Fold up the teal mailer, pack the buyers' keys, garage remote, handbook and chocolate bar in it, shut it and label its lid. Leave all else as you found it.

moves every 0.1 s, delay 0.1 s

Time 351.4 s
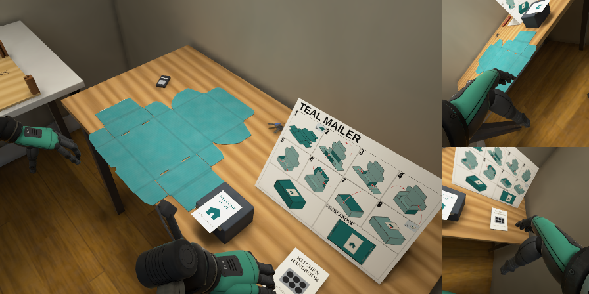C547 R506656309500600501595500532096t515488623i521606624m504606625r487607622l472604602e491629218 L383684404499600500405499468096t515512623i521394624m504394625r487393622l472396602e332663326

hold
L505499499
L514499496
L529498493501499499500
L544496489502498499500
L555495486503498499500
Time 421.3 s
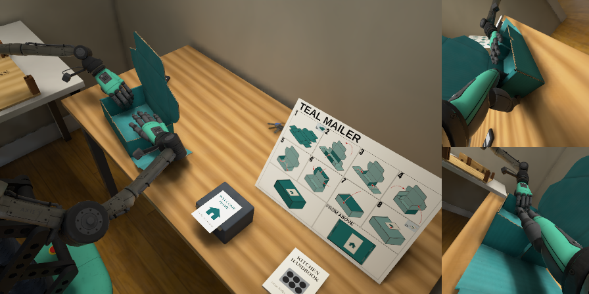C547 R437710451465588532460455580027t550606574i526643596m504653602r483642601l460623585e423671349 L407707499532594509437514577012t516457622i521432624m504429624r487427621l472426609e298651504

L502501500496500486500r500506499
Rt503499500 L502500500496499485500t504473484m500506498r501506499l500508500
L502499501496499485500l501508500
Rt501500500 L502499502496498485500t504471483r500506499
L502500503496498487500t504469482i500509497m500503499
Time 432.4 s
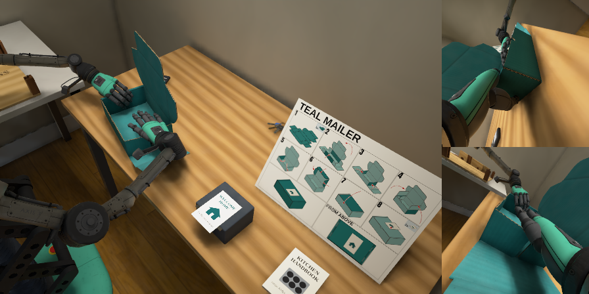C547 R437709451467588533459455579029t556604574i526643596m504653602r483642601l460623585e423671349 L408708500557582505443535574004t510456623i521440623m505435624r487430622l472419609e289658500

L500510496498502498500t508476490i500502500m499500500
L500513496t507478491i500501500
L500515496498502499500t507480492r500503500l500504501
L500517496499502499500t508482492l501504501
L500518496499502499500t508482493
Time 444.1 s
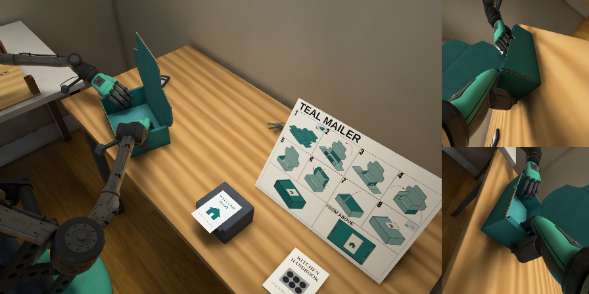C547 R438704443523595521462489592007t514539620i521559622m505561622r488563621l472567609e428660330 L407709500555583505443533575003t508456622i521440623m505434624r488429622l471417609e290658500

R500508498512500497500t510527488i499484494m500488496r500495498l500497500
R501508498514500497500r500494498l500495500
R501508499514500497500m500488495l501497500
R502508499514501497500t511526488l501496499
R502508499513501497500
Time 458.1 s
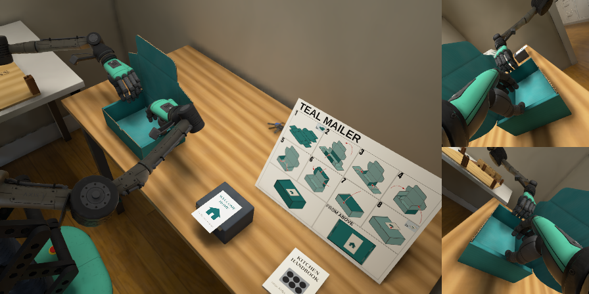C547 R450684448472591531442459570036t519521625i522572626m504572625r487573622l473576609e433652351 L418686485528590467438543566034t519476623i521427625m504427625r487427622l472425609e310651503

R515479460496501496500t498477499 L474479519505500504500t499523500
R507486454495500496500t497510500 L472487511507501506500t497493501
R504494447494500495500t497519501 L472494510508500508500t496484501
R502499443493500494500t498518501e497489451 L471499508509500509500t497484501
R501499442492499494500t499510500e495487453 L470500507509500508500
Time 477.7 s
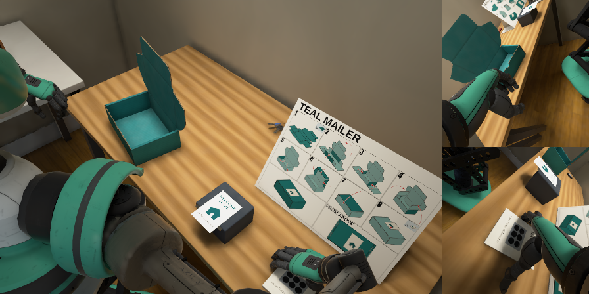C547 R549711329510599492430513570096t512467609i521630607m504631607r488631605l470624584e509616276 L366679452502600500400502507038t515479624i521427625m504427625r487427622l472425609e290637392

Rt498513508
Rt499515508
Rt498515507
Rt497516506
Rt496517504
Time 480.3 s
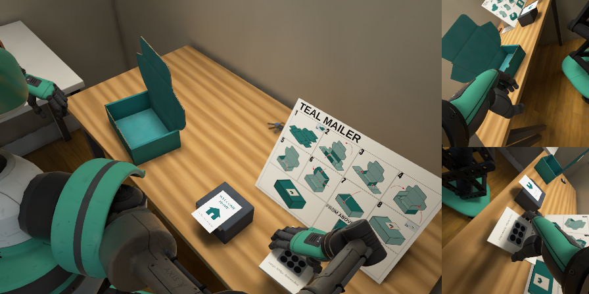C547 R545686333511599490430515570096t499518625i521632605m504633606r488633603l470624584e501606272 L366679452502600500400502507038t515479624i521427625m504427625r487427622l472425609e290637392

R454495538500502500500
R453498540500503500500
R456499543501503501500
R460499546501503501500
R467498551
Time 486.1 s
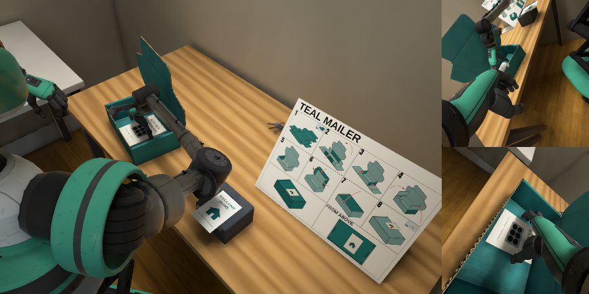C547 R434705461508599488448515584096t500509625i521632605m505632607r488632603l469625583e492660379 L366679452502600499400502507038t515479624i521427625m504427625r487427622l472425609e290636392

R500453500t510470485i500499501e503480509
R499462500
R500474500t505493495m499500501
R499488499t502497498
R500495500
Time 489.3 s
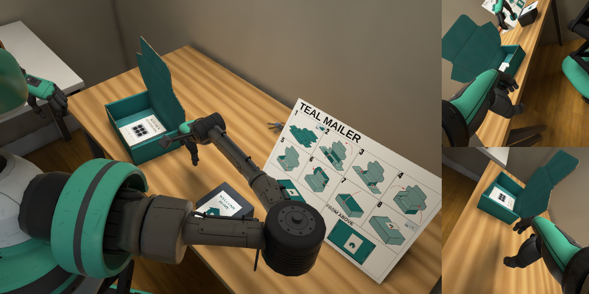C547 R482682415498600506462493592068t515505625i524589625m506589625r491540566l479539559e529627317 L366679452502600500400502507038t515479624i521427625m504427625r487427622l472425609e290637392

R559505529505517502500
R557505538505518501500
R554505544506519500500
R551506546507520499500
R549506548508520499500
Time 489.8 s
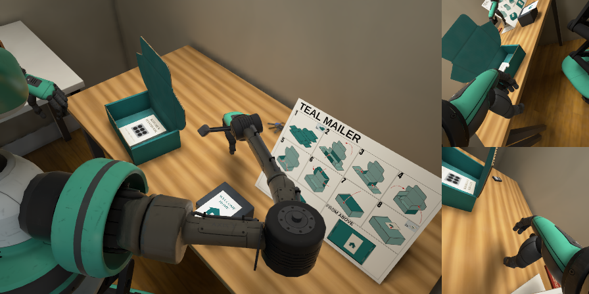C547 R513684434499598518495482598069t515505625i524589625m506589625r490540566l479539559e529631319 L366679452502600500400502507038t515479624i521427625m504427625r487427622l472425609e290637392

R547506550510520498500
R546506551511521497500e493535535
R545506552511522496500e490533539
R544505551511521496500
R541506549510520497500
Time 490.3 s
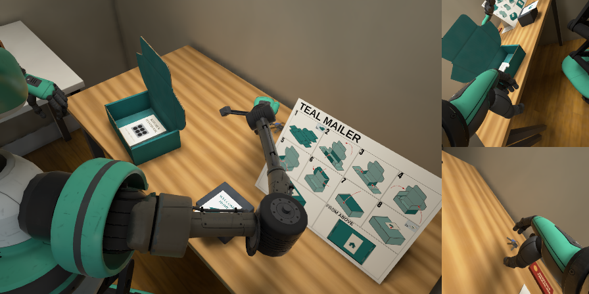C547 R535687457510594531525467591069t515505625i524589625m506589625r490540566l479539559e527644333 L366679452502600500400502507038t515479624i521427625m504427625r487427622l472425609e290636392

R535504542509517497500
R525503531507513497500
R515501518505508498500
R506500508502504499500
R501499503501502499500
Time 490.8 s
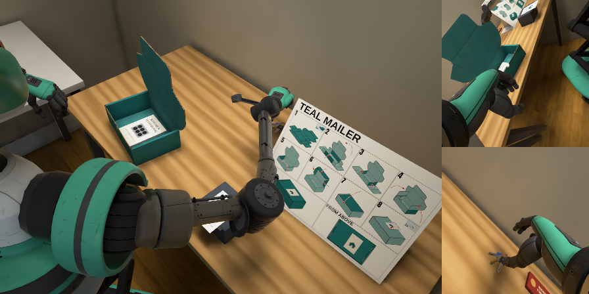C547 R550689473520590538543457579069t515505625i524589625m506589625r490540566l479539559e519655351 L366679452502600500400502507038t515479624i521427625m504427625r487427622l472425609e290637392

hold
hold
hold
hold
R503504503
R508510507
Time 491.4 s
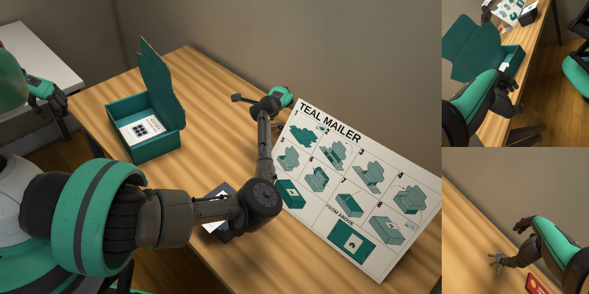C547 R550689474521590539543456579069t515505625i524589625m506589625r490540566l479539559e518655351 L366679452502600500400502507038t515479624i521427625m504427625r487427622l472425609e290637392

R514518513
R518523517
R516524516
R513522512
R507518506
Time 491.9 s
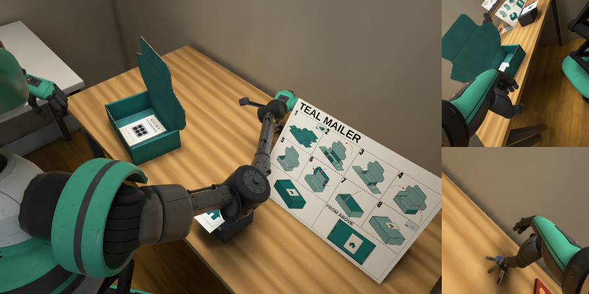C547 R557699480521590538543456579069t515505625i524589625m506589625r490540566l479539559e513656361 L366679452502600500400502507038t515479624i521427625m504427625r487427622l472425609e290637392

R503514502
R500510500
R500508499
R501508500
hold
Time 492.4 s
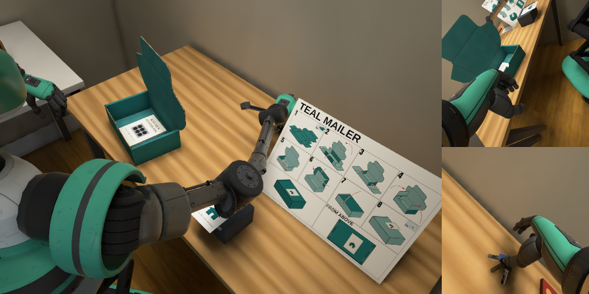C547 R558703481521590539543456579066t515507625i524589625m506589625r490540566l479539559e509657365 L365679452502600500400502507038t515479624i521427625m504427625r487427622l472425609e290637392

Rt500497499
Rt500496499
hold
R499506500t500495500
R495504498
R488503496500499500500
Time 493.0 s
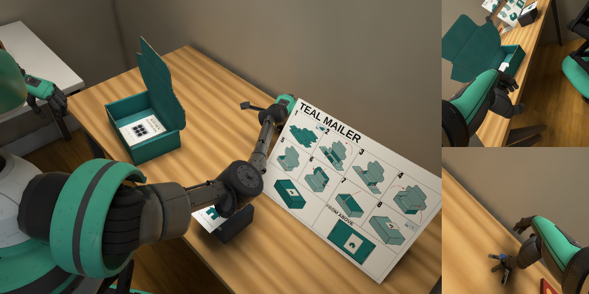C547 R557703481521590538543456579066t514508624i524589625m506589625r490540566l479539559e510657365 L366679452502600500400502507038t515479624i521427625m504427625r487427622l472425609e290637392

R479502494t502493501
R473501492500498500500
R470500492
R470500491500498500500t501499500e505506483
R470499492501498500500t500503500e505504485
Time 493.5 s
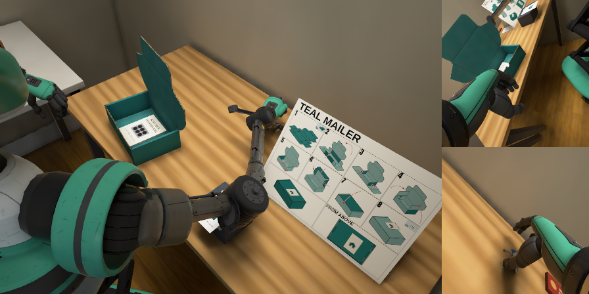C547 R544703478520590539541456580072t515501625i524589625m506589625r490540566l479539559e512662356 L366679452502600499400502507038t515479624i521427625m504427625r487427622l472425609e290637392

R470500492500497500500
R470501491
R473499492500498501500
R477497494500498501500t500501500
R484491496499496500500
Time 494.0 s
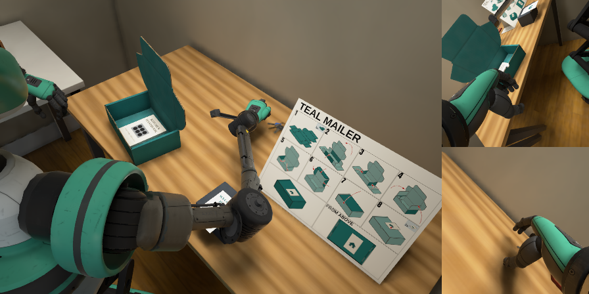C547 R531703474519590540538456581070t515504625i524589625m506589625r490540566l479539559e514664351 L366679452502600499400502507038t515479624i521427625m504427625r487427622l472425609e290636392

R491481497497493500500
R496479496493486500500
R498484494488478500500
R498491492484473500500
R498493491482471500500
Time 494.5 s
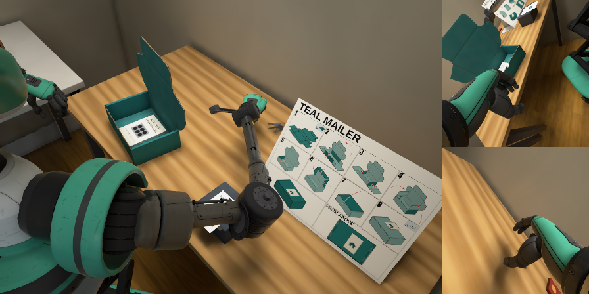C547 R527696472511594532518467593069t515505625i524589625m506589625r490540566l479539559e518657349 L366679452502600500400502507038t515479624i521427625m504427625r487427622l472425609e290636392

R496494491482469501500
R494495491481468501500
R494496493483471501500
R494496494487477501500
R496498496492486500500
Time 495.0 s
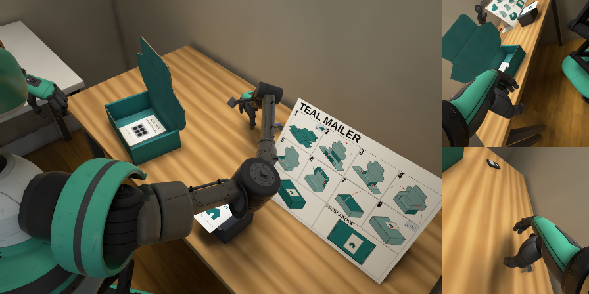C547 R524695466501600504469496595069t515505625i524589625m506589625r490540566l479539559e517648359 L366679452502600500400502507038t515479624i521427625m504427625r487427622l472425609e290636392

R498499497496494500500
hold
hold
R501499501500500500500
hold
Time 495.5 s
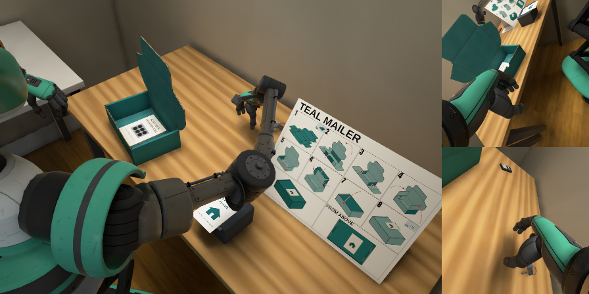C547 R524694465500600499461501592069t515505625i524589625m506589625r490540566l479539559e515647364 L366679452502600500400502507038t515479624i521427625m504427625r487427622l472425609e290636392

R500500500
R501500500500500499500
R507500501502500496500
R515500504504501493500
R527501507507502486500
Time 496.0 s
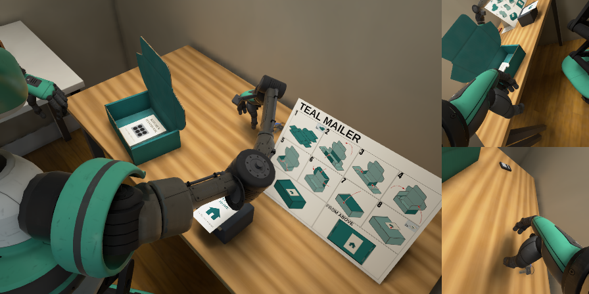C547 R527694466505600501461501592069t515505625i524589625m506589625r490540566l479539559e515647364 L366679452502600500400502507038t515479624i521427625m504427625r487427622l472425609e290636392

R538502510509503481500
R544502511511503478500
R543503511511503478500
R534502509508502482500
R523502506506501487500
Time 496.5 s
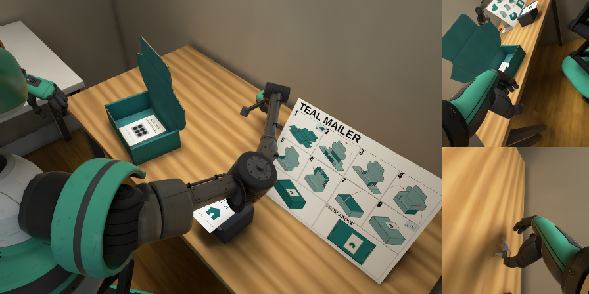C547 R547695472538591515465499594069t515505625i524589625m506589625r490540566l479539559e516647363 L366679452502600500400502507038t515479624i521427625m504427625r487427622l472425609e290636392

R512500503
hold
hold
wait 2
R502505501500500499500
R503511501
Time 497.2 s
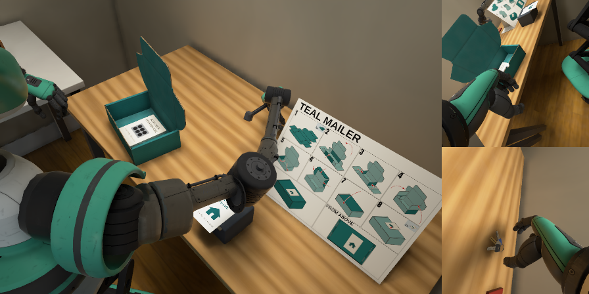C547 R550695473543588518465498594069t515505625i524589625m506589625r490540566l479539559e515648363 L366679452502600500400502507038t515479624i521427625m504427625r487427622l472425609e290636392

R503519502500499499500
R503523502
R502522501
R501519500
R500515499
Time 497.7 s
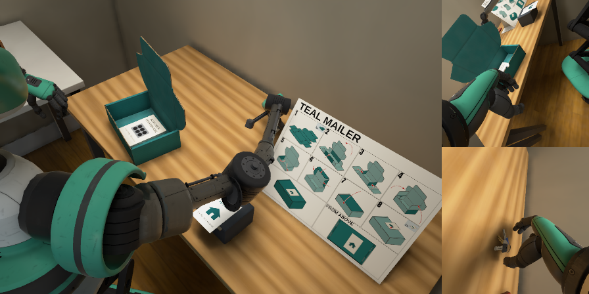C547 R552704473544588518465498594069t515505625i524589625m506589625r490540566l479539559e513650365 L366679452502600500400502507038t515479624i521427625m504427625r487427622l472425609e290636392

R500512499
R500508500
R500508500
hold
hold
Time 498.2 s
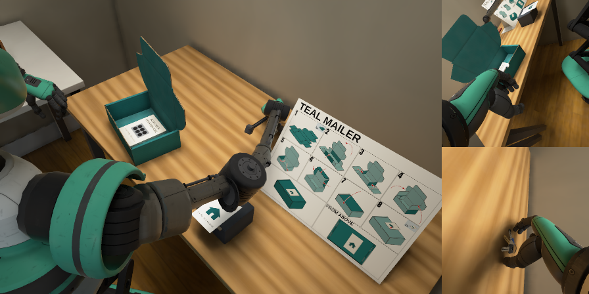C547 R552708474544588520465497593068t515505625i522587625m506589625r490540566l479539559e511652367 L366679452502600500400502507038t515479624i521427625m504427625r487427622l472425609e290636392

R501507499498500500500i502502500
hold
Ri503502500
Rt500504499i502494500m500495500
hold
Rt500504500m500495500
Rt500506500i501494500m500495500
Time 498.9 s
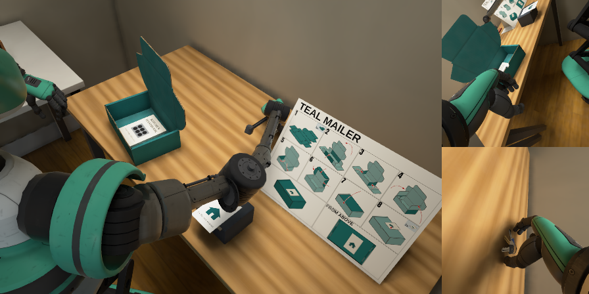C547 R552708474543588520465496593062t515508624i522586625m506585625r490540566l479539559e511652367 L366679452502600500400502507038t515479624i521427625m504427625r487427622l472425609e290636392

Ri501494501m500495500
Rt500505500m500495500
Rt500505500m500495500
Rt500504500i502495500m500495500
Rt500504500m500495500
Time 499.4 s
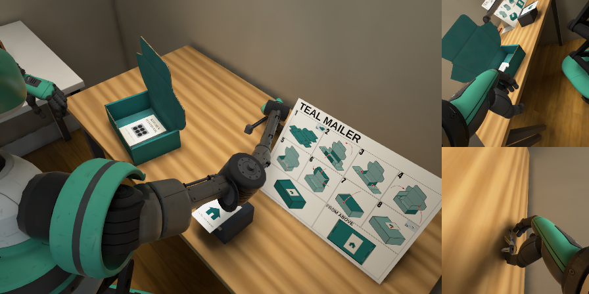C547 R551708474543588520464496593052t515515624i522585625m506577625r490540566l479539559e511652367 L366679452502600500400502507038t515479624i521427625m504427625r487427622l472425609e290636392

Rt500504500m500495500
Ri502500500m500495500
Rt500503500m500495500
Rt500503500m500495500
Rt500503500m500495500
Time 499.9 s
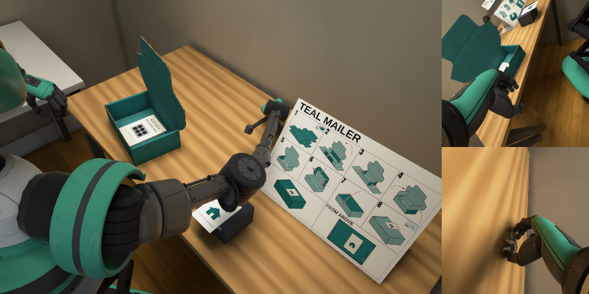C547 R552708474543588520465496593044t515519624i522586625m506570625r490540566l479539559e511652366 L366679452502600500400502507038t515479624i521427625m504427625r487427622l472425609e290636392

Rt500503500m500495500
Rt500504500m500495500
Rm500495500
Rt500504500m500495500
Rt500504500m500495500
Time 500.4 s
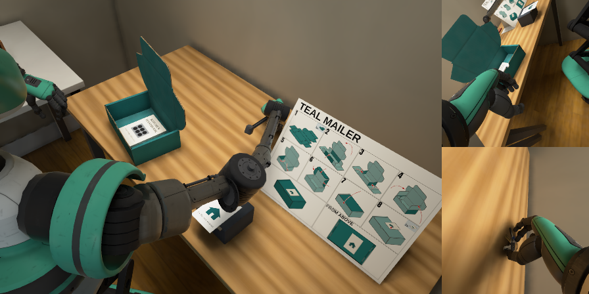C547 R552708474543588520465496593036t515523624i522587625m506562625r490540566l479539559e511652366 L366679452502600500400502507038t515479624i521427625m504427625r487427622l472425609e290636392

Rm500495500
Rt500504500m501500500
Rt500505499i501496501m500497499
Rt501507498i501495500m500497498r500500498l500501499
Rl500501498
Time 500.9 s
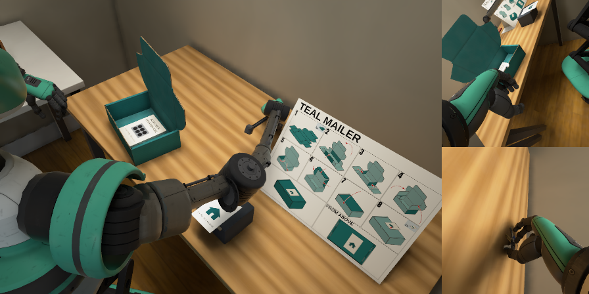C547 R552708474543588520465496593031t515526624i522586625m507559626r490540566l479539559e511652367 L366679452502600500400502507038t515479624i521427625m504427625r487427622l472425609e290636392

Ri501495500m500497499r500501498
Rt501505499i501494500m500497499r500501498
Rt501506499m500496499l500500499
Rt500504499i501495500m500497499
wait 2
R497506496
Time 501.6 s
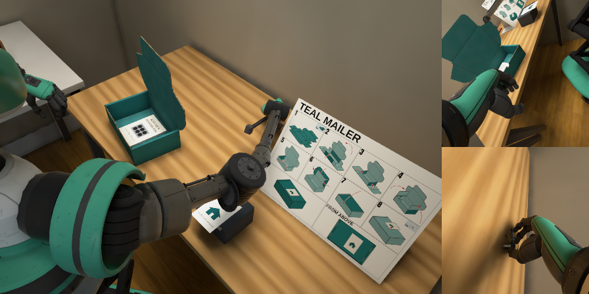C547 R551708474543588520464496593028t515529624i522585625m507557625r490541563l478540557e511652367 L366679452502600500400502507038t515479624i521427625m504427625r487427622l472425609e290636392

R491506494
R482505492
R473505490t502505499e513499481
R467504488t502506499i502496501m499497499r500500499l501500499e513498480
R465504487t502507499
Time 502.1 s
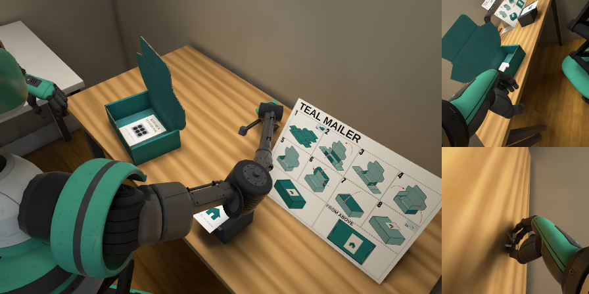C547 R546708472544588519465497594025t514529623i521583625m507556624r490541563l478540557e515653361 L366679452502600500400502507038t515479624i521427625m504427625r487427622l472425609e290636392

R464503488t502508498i502495500r500500498
R465503488t502507498i501495500m500498499l500500499
R466503488t501507498i501495500m500498499
R469502488t501505499i501496500m500498499r500501499l500501499
R475502491t501506498m500498499r500501499
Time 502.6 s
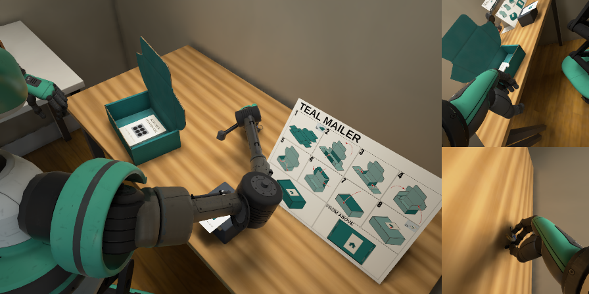C547 R527708466544588519465497594015t515536622i522580625m506552623r490541561l478540555e519653351 L366679452502600500400502507038t515479624i521427625m504427625r487427622l472425609e290636392

R483502494t502507498i501495500l500501499
R491502497t502508497i501494499m500498499r500500499
Rl500500499
Rt501508497i500493499m500498499r500500498
Rt501508497l501500499
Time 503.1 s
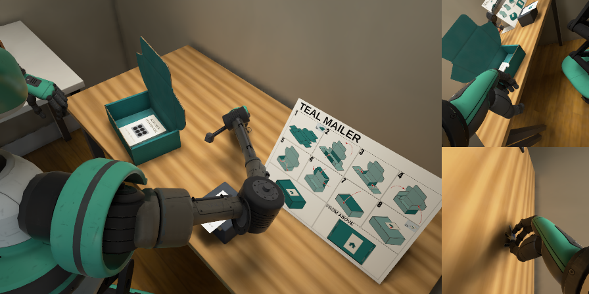C547 R521708464544588519465498594010t516539621i523579625m506550622r490541560l478541554e519653351 L366679452502600500400502507038t515479624i521427625m504427625r487427622l472425609e290636392

Ri500493500m500498499
Rt501504499i500494500m500502501
Rt500489503i501500501m501517504r500500502l500500502
Rt499471504i501507500m501532504r500499504l501497503
Rt499465503i501510500m500535503l500498505
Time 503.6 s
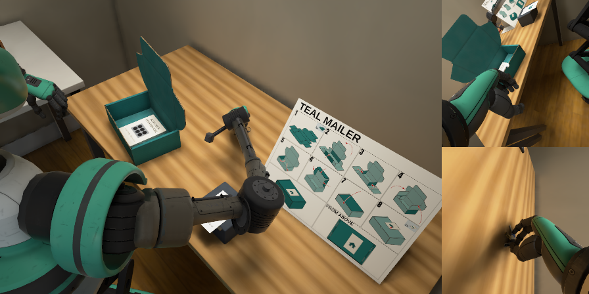C547 R521708464544588519465498594017t516537622i522578626m506558624r490541559l479541554e519653351 L366679452502600500400502507038t515479624i521427625m504427625r487427622l472425609e290636392

Rt500472501i501512500l500499504
Rt500487500i502510500r500500502
Rt500496500i502507500r500500502
Ri502505500r500500502l501500501
Ri502504500r500500502
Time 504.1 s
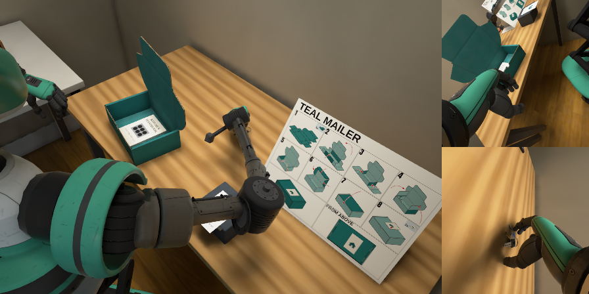C547 R521708464544588519465498594069t515504625i523590626m506588626r490540564l478539559e519653350 L366679452502600500400502507038t515479624i521427625m504427625r487427622l472425609e290636392

Ri502503499r500500502
R500501500
R500498500i501501499
R499492500499500501500i501500500
R500485500498500503500i500498500
R502481500496500508500i499497501
R504481501493501515500
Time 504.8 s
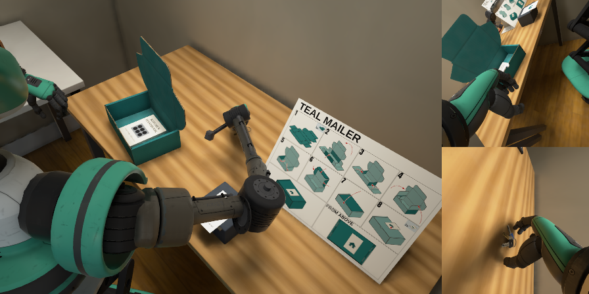C547 R521704464541589517465499594070t515504625i525591625m506588626r490540566l479539559e520651351 L366679452502600499400502507038t515479624i521427625m504427625r487427622l472425609e290636392

R505483502491501521500
R505486503489501524500i500499500
R504488502490501523500
R501492501493500517500
R501495500496500510500
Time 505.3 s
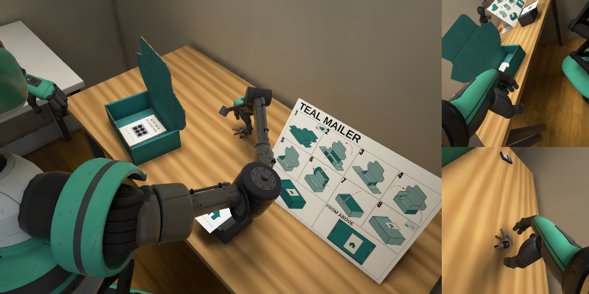C547 R522698464510599503466501594069t515504625i524589626m506588626r490540566l479539559e518649358 L366679452502600500400502507038t515479624i521427625m504427625r487427622l472425609e290636392

R500498500498500504500
hold
hold
hold
R499501502500496500500
R497504504500493500500
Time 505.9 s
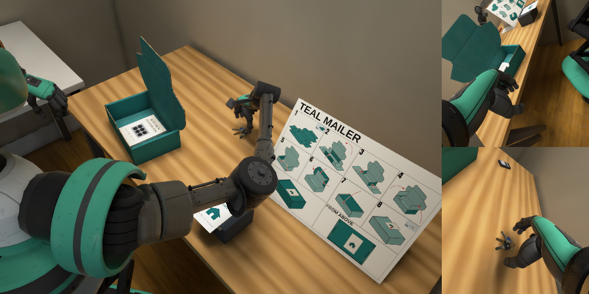C547 R522697464501600499466501594069t515504625i524589625m506588626r490540566l479539559e516649361 L366679452502600500400502507038t515479624i521427625m504427625r487427622l472425609e290636392

R494510506500490501500
R494517506500490501500
R496521504499493500500
R499521501
R500518500
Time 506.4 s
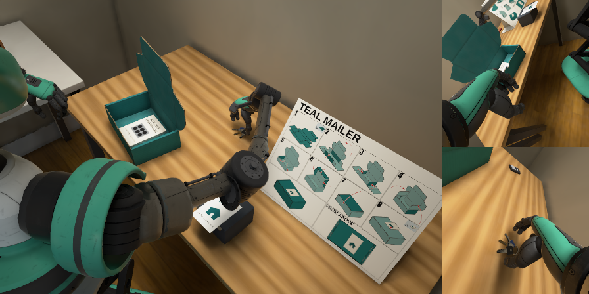C547 R519703466500600499453501588069t515504625i524589625m506588626r490540566l479539559e511651367 L366679452502600500400502507038t515479624i521427625m504427625r487427622l472425609e290636392

R500515499
R500510500
R500506500
R500506499500500500500m500502500
hold
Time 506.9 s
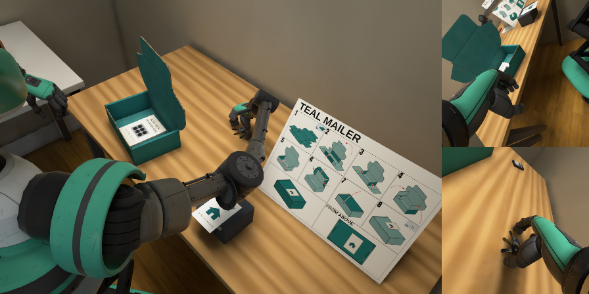C547 R519709467501600500453501588068t515504625i524589625m506587625r490540566l479539559e509653368 L366679452502600500400502507038t515479624i521427625m504427625r487427622l472425609e290636392

R501505499
Rm501503501
hold
Rt500504500i499495500m500496501
Rm500495501
hold
